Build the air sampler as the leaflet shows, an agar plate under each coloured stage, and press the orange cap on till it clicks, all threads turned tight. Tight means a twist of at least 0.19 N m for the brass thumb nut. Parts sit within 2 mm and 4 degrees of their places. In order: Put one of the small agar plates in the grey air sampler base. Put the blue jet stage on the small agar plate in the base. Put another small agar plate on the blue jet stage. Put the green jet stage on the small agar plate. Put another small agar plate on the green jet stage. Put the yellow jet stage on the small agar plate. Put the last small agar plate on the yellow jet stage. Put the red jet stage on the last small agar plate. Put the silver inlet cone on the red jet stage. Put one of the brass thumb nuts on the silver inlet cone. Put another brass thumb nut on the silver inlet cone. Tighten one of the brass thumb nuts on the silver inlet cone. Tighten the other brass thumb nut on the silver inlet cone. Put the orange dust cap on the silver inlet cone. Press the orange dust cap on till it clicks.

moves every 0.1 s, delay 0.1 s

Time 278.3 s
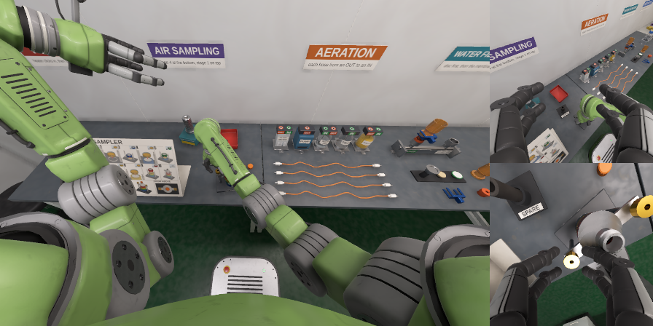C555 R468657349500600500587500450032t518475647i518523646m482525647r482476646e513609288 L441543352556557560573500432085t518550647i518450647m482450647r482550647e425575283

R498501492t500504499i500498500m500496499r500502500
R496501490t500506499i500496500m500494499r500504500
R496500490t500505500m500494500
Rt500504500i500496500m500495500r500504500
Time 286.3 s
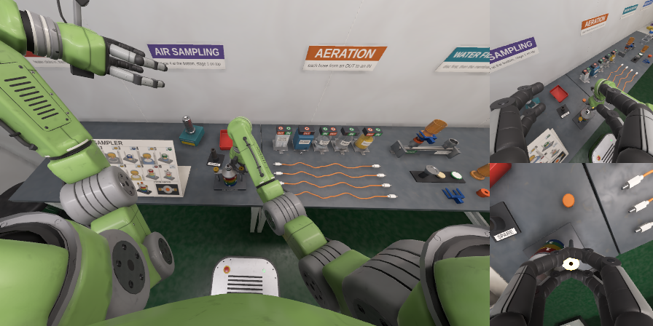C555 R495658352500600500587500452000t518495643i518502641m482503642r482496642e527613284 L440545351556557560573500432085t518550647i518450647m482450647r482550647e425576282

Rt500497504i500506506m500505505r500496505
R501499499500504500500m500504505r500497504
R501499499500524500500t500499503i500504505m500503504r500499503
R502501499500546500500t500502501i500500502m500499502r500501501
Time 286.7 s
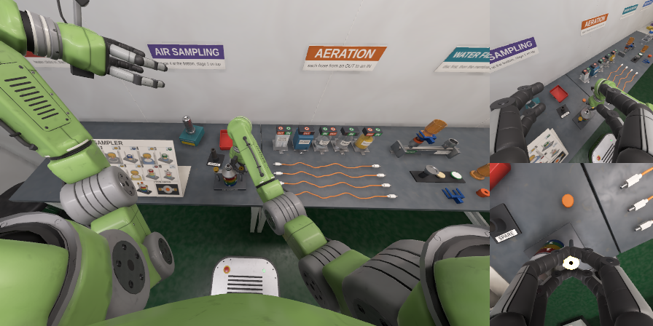C555 R495658353500600500584500446000t519493646i518505645m482507646r482494646e527613284 L440545352556557560573500432085t518550647i518450647m482450647r482550647e425576282

R503500499500556500500t500511495i500486494m500485493r500515493
R503500499500558500500t500523486i500469480m500468480r500531480
R502499499501558500500t500531478i500458467m500458466r500542467
R502499499501558500500m500460469r500539469
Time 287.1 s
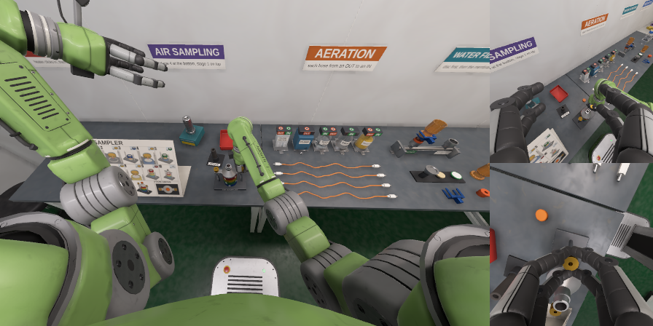C555 R495658352500600500518500402000t519495646i518505646m482504646r482497645e528610284 L441545352556557560573500432085t518550647i518450647m482450647r482550647e425576282

R502499499500558500500i500460468
R502499498500558500500
R502499498500558500500m500460468
R502499498500558500500e500493500
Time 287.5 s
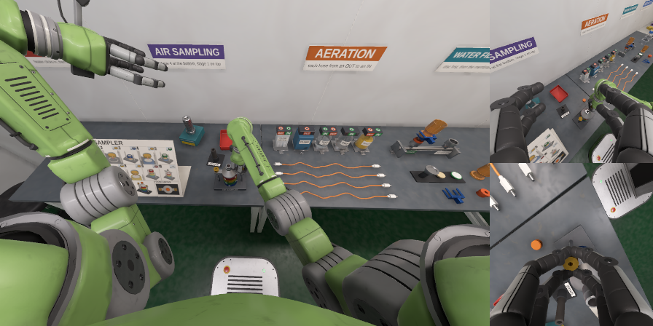C555 R495658352500600500437500422000t519496646i518505646m482505646r482497645e528606282 L441545352556557560573500432085t518550647i518450647m482450647r482550647e425576282

R502499498500558500500
R502499497500558500500
R502499497500558500500
R501499497500558500500
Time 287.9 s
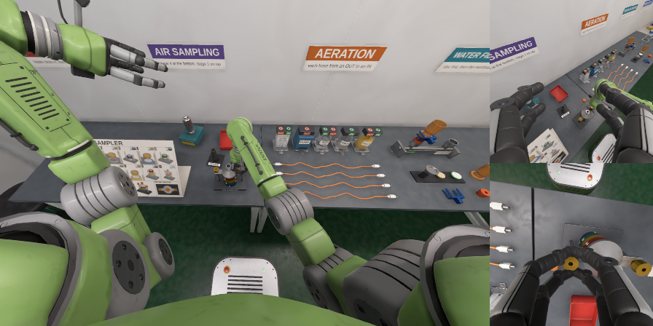C555 R495659352500600500400500497000t519496646i518505646m482506646r482498645e528603282 L441545351556557560573500432085t518550647i518450647m482450647r482550647e425576282

R501499498500558500500
R501499498500559500500
R500499498500559500500
R500499498500558500500e499498502
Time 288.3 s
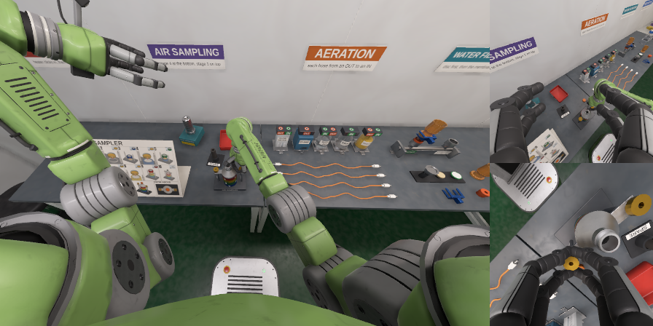C555 R495659352500600500433500575000t519496646i518505646m482507647r482498645e528598282 L440545351556557560573500432085t518550647i518450647m482450647r482550647e425576282

R500499498500558500500e500502502
R500499498500558501500e500504502 Le500500501
R500499499500558501500
R500499499500558500500
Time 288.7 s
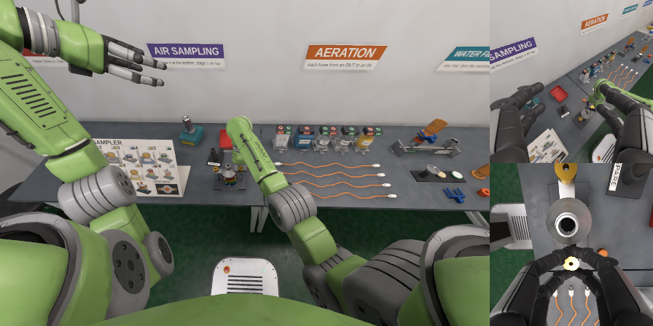C555 R495658352500600500513500599000t519496646i518505646m482507647r482498645e528597282 L440544351556557560573500432085t518550647i518450647m482450647r482550647e425575282

R500499499500558500500
R500499499500558500500
R500499499500558500500
R501499498501554500500t499529481i500460469r500537471
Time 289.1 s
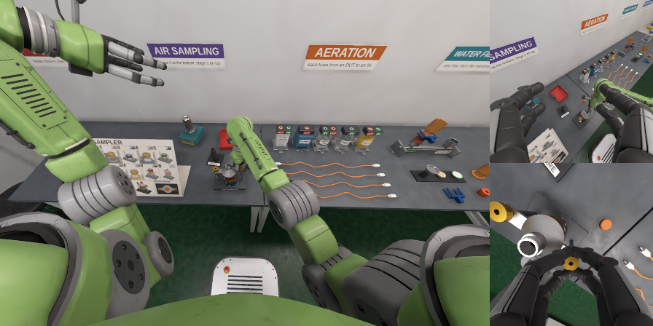C555 R495658353500600499584500555000t519496646i518505646m482507647r482498645e528592283 L440544351556557560573500432085t518550647i518450647m482450647r482550647e425575282

R501499498501535500500t499521487i500469479m500467478r500528481
R500499498500514500500t500504496i500491494m500489493r500506495
Rt500490501i500508500m500505499r500490501
Rt500490501i500510501m500507500r500488502
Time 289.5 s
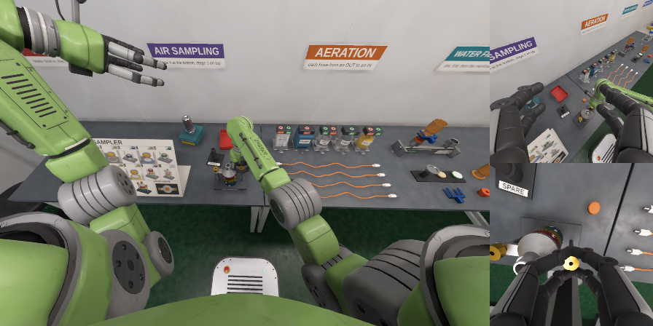C555 R495658352500600500599500515000t519495645i518505645m482508646r482497645e528590282 L440544352556557560573500432085t518550647i518450647m482450647r482550647e425575282

hold
Ri500506502
R502499499500496500500
R503498499500476500500i500501500
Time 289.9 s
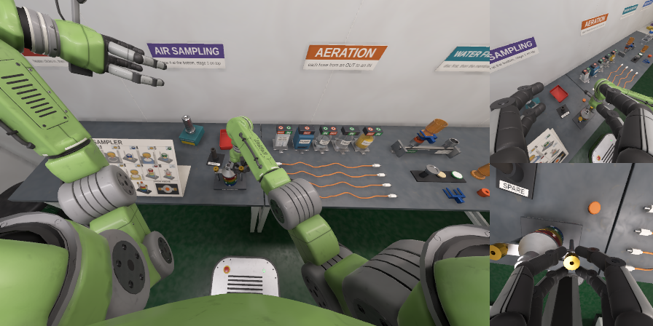C555 R495658352500600500599500516012t519486646i518514647m482514647r482486647e528590283 L440544352556557560573500432085t518550647i518450647m482450647r482550647e425575282

R503497499500454500500
R503498499500443500500
R502499499500442500500
R501499499500442501500
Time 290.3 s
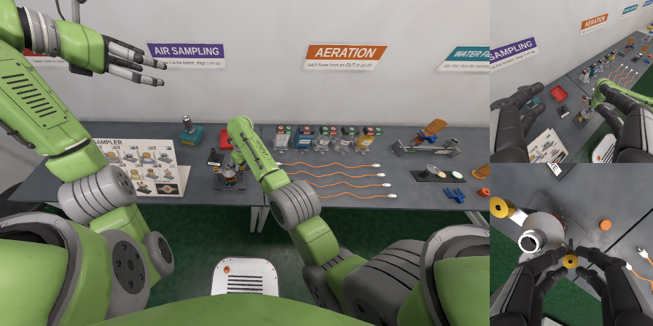C555 R496657352500600500568500573012t519486646i518514647m482514647r482486647e529592282 L440544352556557560573500432085t518550647i518450647m482450647r482550647e425575282

R501499499500441501500
R501499499500441500500
R501500498500441500500
R501499499500442500500
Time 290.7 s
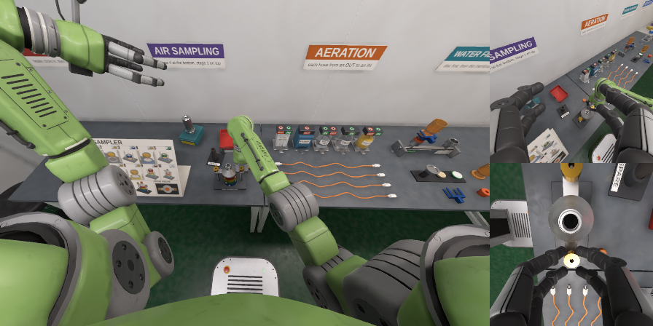C555 R496657352500600500488500599012t519486646i518514647m482514647r482486647e529595282 L440544352556557560573500432085t518550647i518450647m482450647r482550647e425575282

R501500499500442500500
R501500499500442500500
R501499499500441500500
R501499499500442500500
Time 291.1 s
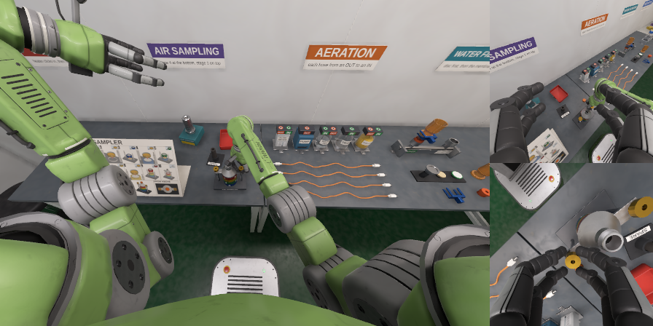C555 R496657352500600500416500555012t519486646i518514647m482514647r482486647e529599283 L440544352556557560573500432085t518550647i518450647m482450647r482550647e425575282

R500499499500441500500
R501499499500442500500
R501499499500442500500
R501500499500442500500
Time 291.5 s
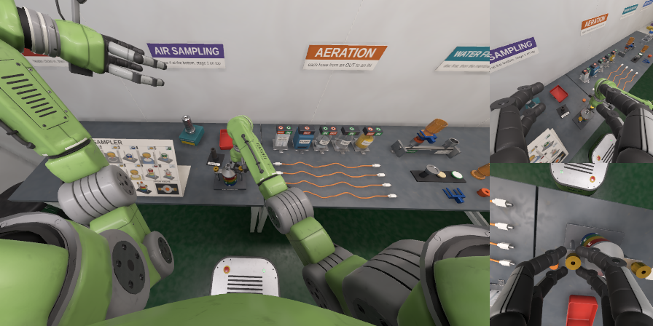C555 R496657352501600500404501471012t519486646i518514647m482514647r482486647e528602283 L440544352556557560573500432085t518550647i518450647m482450647r482550647e425575282

R501499499500441500500
R501499499500441500500
R501499499500442500500
R501500498500442500500
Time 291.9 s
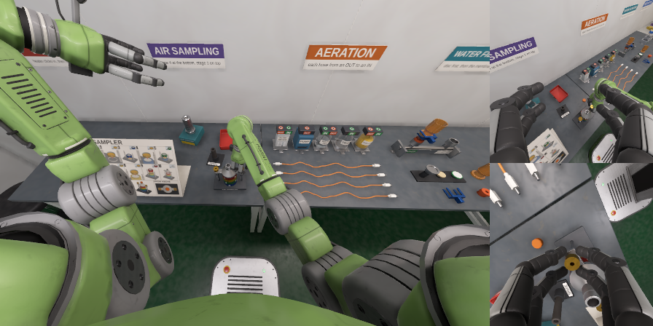C555 R496657353501600500460500408012t519486646i518514647m482514647r482486647e528606283 L440544352556557560573500432085t518550647i518450647m482450647r482550647e425575282

R501500498500442501500t500502500i500497500m500497500r500503500
R500500499500442500500t500505500i500495500m500495500r500505500
R500500499500445500500m500495500r500506500
R500500499500465500500t500505500i500495500m500494500r500500499
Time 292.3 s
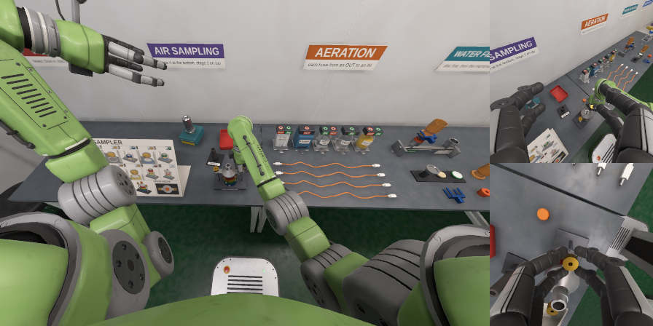C555 R495657352500600500543500410007t519489646i518512647m482511647r482489647e528610284 L440544352556557560573500432085t518550647i518450647m482450647r482550647e425575282

R501500499500491500500t500505500i500495500m500494500
R502499499500522500500t500505500i500495500m500495500
R503499499500546500500t500502499i500496498m500495498r500505499
R503499499501556500500t500512493i500481490m500481489r500521491
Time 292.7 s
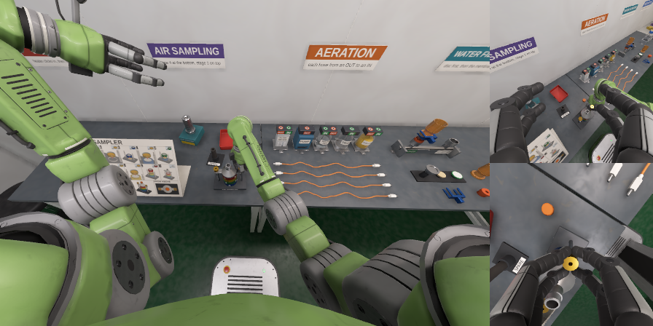C555 R496657352500600500541500409000t519494647i518507647m482507648r482488646e528610284 L440544352556557560573500432085t518550647i518450647m482450647r482550647e425575282

R502500499501559500500t500516491i500476486m500475485r500527488
R502500499500559500500t500509496i500487494m500485493r500514495
R503499498500559500500i500486494r500511496
R503499498500559500500t500520489i500471482m500473483r500526484
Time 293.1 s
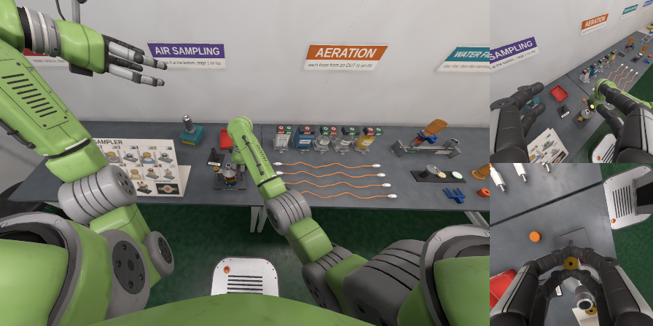C555 R496657352500600500457500409000t519495646i518505646m482503645r482496645e529606283 L441544352556557560573500432085t518550647i518450647m482450647r482550647e426575282

R503500498500558500500t500529480i500460469m500462469r500537471
R503500498500558500500m500461469
R502500497500558500500
R502500497500559500500
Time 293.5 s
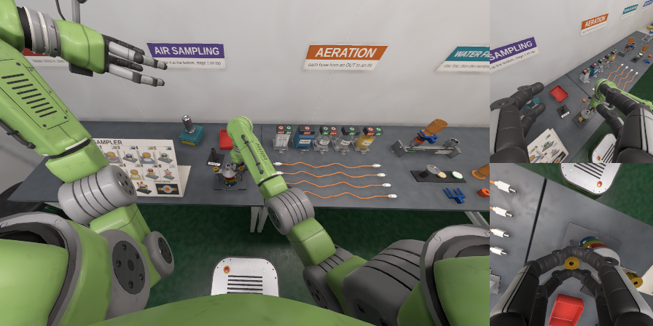C555 R495657352500600500404500473000t519496645i518505646m482504645r482496644e529602282 L441544351556557560573500432085t518550647i518450647m482450647r482550647e425575282

R501500497499559500500
R501500497499558500500
R501500498500558500500m500460468
R500500498500558500500
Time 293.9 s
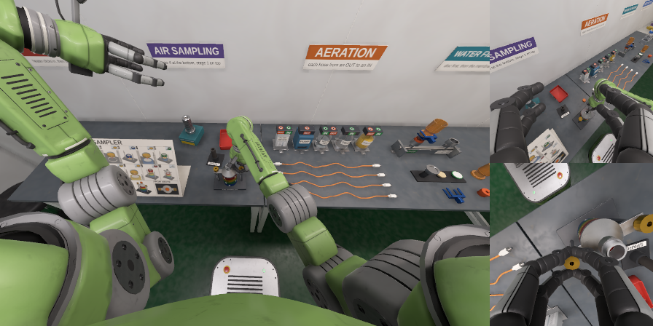C555 R495657352500600500417500556000t519497644i518504645m482504646r482497644e528597282 L441544351556557560573500432085t518550647i518450647m482450647r482550647e425575282

R500499498500558500500t499526482
R500499499500558500500
R500500500500559500500
R501500500500558500500
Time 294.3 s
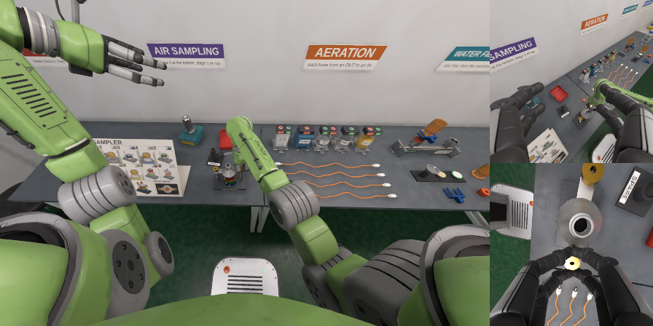C555 R495657352500600499489501599000t518497645i518505646m482505646r482497644e528593283 L440544351556557560573500432085t518550647i518450647m482450647r482550647e425575282

R501500500501558500500
R501499500501559500500t500527482
R502500500500558500500
R502500500500558500500
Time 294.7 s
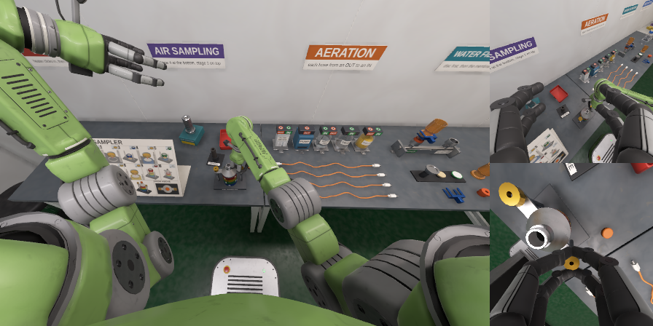C555 R495658353500600500569500572000t518496645i518505646m482505647r482497644e528590283 L440544352556557560573500432085t518550647i518450647m482450647r482550647e425575282

R502499500500558500500
R501499498501558500500
R501499498501554500500t500527482r500535473
R501500498500535500500t500518489i500471480m500468478r500526483
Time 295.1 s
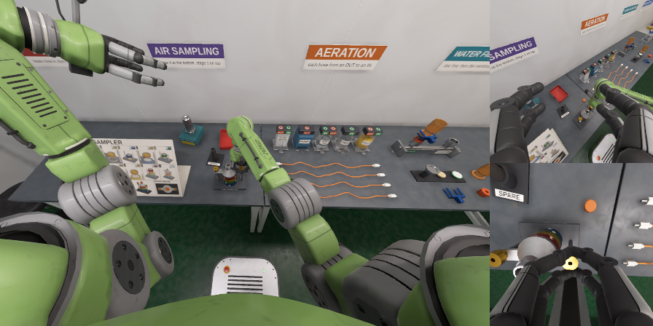C555 R495658353500600500600500496000t519497644i518504646m482505647r482497644e528590283 L440544352556557560573500432085t518550647i518450647m482450647r482550647e425575282

R501500498500514500500t500502498i500491494m500490493r500506496
Rt499490502i500508500m500507499r500491502
R500499499t499489502i500510501m500508499r500489502
R500499499t499489503i500512503m500507501r500490503
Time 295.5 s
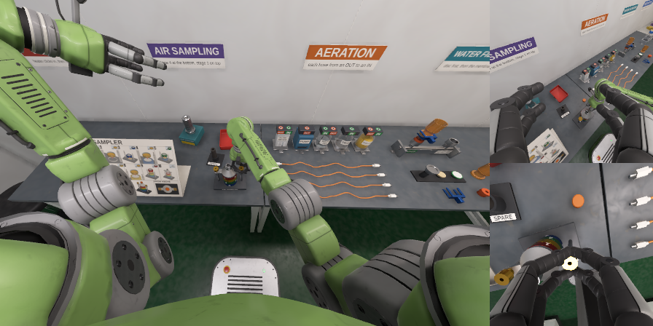C555 R496658352500600500597500475000t519494645i518505644m482509646r482494644e528590282 L440544352556557560573500432085t518550647i518450647m482450647r482550647e425575282

Rt500492502i500507502m500505501r500492502
Rt500498501r500497501
Rm500501500
R502499499500487501500t500501499
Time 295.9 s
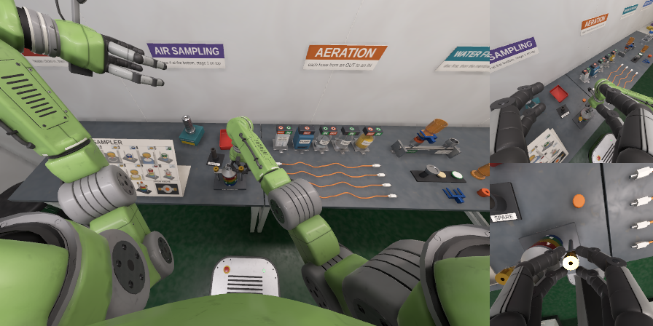C555 R495658352500600500597500475014t518484647i518515647m482514647r482485647e528590282 L440544352556557560573500432085t518550647i518450647m482450647r482550647e425575282

R502498499500465501500
R502498499500448500500
R501498499500443500500
R501499499500442500500
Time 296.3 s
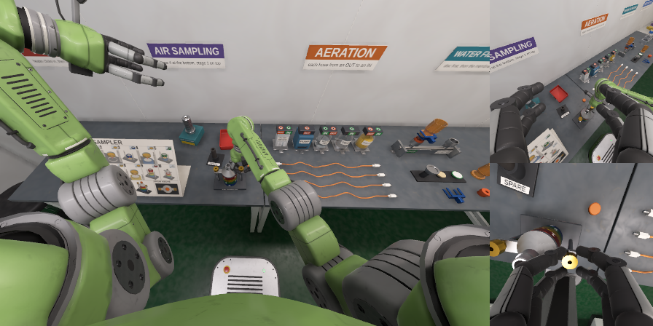C555 R496657352500600500595500530014t518485646i518515647m482515647r482485647e529591282 L440544352556557560573500432085t518550647i518450647m482450647r482550647e425575282

R501499499500441500500
R501499499500442500500
R501499499500442500500
R501499499500442500500
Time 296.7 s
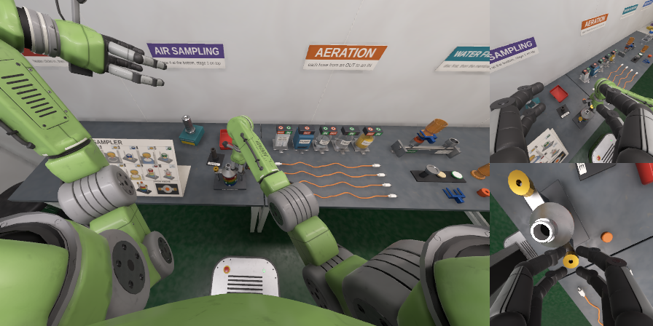C555 R496657352500600500539500592014t518485646i518515647m482515647r482485647e529595282 L440544352556557560573500432085t518550647i518450647m482450647r482550647e425575282

R500500499500442500500
R501500499500442500500
R501500499499442500500
R501499499499443500500
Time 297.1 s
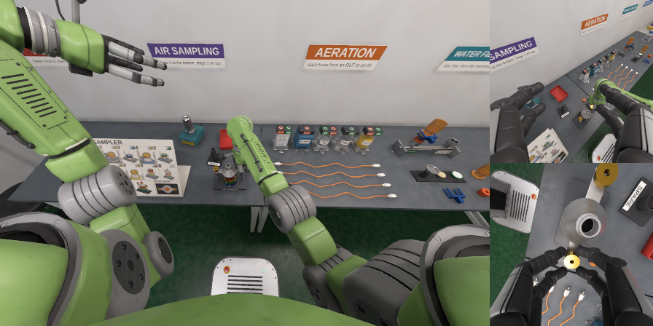C555 R496657353501600500455500589014t518485646i518515647m482515647r482485647e528598283 L440544352556557560573500432085t518550647i518450647m482450647r482550647e425575282

R501498499500442500500
R501499499500442501500
R501500499500442500500
R501499499500442500500
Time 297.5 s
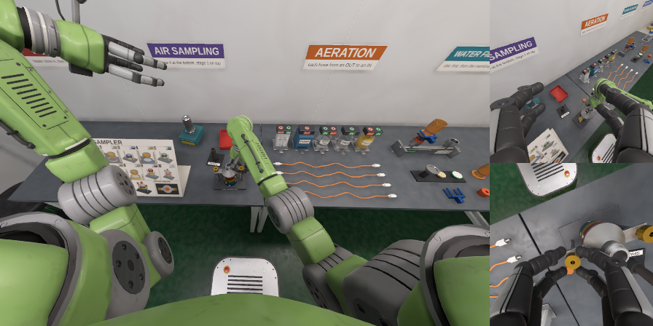C555 R496657353500600500403500525013t518485646i518515647m482515647r482485647e528602283 L440544352556557560573500432085t518550647i518450647m482450647r482550647e425575282

R501499498500442500500
R501499499500442500500
R501500499500442500500
R501499499500441500500
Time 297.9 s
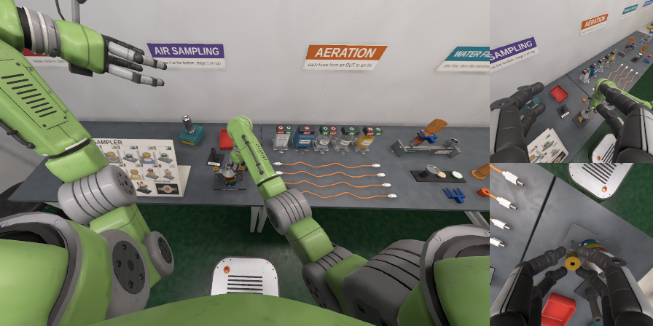C555 R496657353501600500418501443014t518485646i518515647m482514646r482485647e528605283 L440544352556557560573500432085t518550647i518450647m482450647r482550647e425575282

R501500499500441500500
R501499499500442500500
R501499499500443500500
R500500499500442501500t500504500i500495500m500495500r500505500
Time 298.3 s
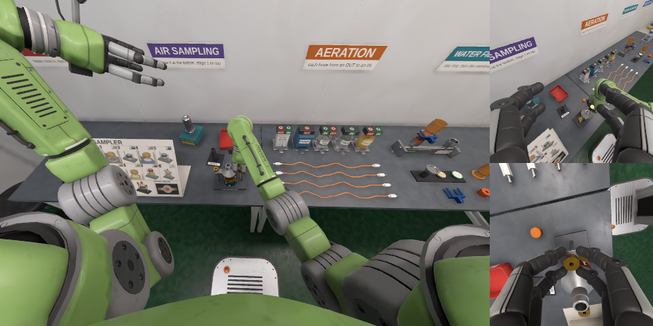C555 R496657353500600500491500400014t518485646i518515647m482514646r482485647e528609283 L440544352556557560573500432085t518550647i518450647m482450647r482550647e425575282

R500501498500442501500
R500501498500455500500t500504500i500494500m500495500r500505500
R500499499501478500500t500504500i500494500m500495500r500505500
R501499499501507500500t500504500i500494500m500495500r500505500
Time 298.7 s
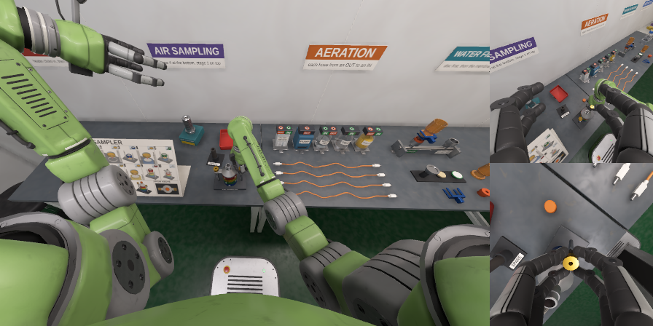C555 R495658352500600500559500419004t518489646i518510647m482510647r482490647e528612284 L440544352556557560573500432085t518550647i518450647m482450647r482550647e425575282

R503499499500535500500t500504500m500495500r500505500
R503499499500552500500t500504501
R502500499500558500500t500506497i500489495m500490495r500510495
R502500499500559500500t500519490i500472484m500472484r500527484
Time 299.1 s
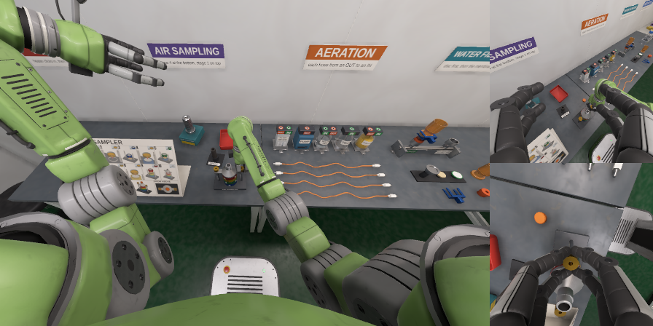C555 R495657352500600501510501400000t518493647i518506648m482507648r482494647e528610284 L441544352556557560573500432085t518550647i518450647m482450647r482550647e425575282

R502500499500559500500t500529481i500459469m500459469r500539470
R502499498500558500500t500531479i500458466m500459467r500539468
R502499498500558500500
R502499498500559500500r500539469
